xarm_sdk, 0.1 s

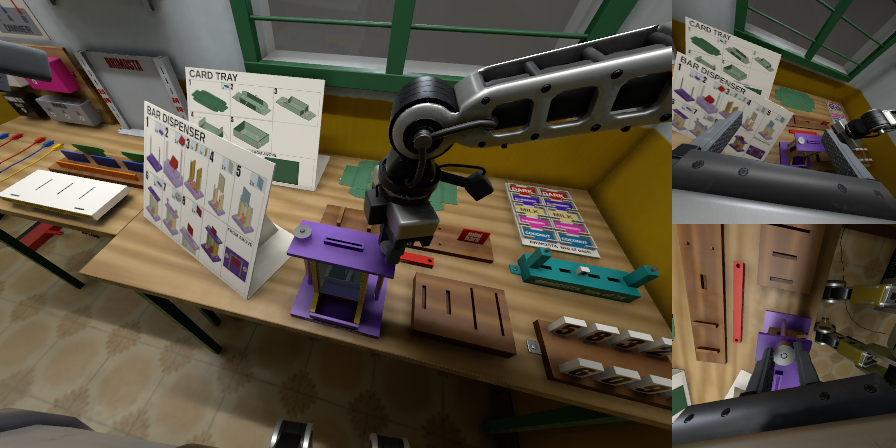R 364 -44 195, -1 0 -100, -96 -27 1, 27. L 319 315 446, 77 -41 -50, -33 -91 24, 110. Base. Camera 117 10 523, 65 8 -75, 12 -99 0
right.set_servo_cartesian([363.8, -43.7, 195.0, 179.6, 0.3, -74.3])
right.set_gripper_position(210)
left.set_servo_cartesian([319.1, 315.1, 446.4, 154.4, -56.6, 2.0])
left.set_gripper_position(850)
base.move(0.0, 0.0, 0.0)

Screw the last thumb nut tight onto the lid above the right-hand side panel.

right.set_servo_cartesian([365.8, -43.5, 195.0, 179.6, 0.3, -74.3])
right.set_gripper_position(295)
left.set_servo_cartesian([319.4, 315.2, 446.1, 154.4, -56.5, 2.0])
base.move(-0.1, 0.1, 0.0)
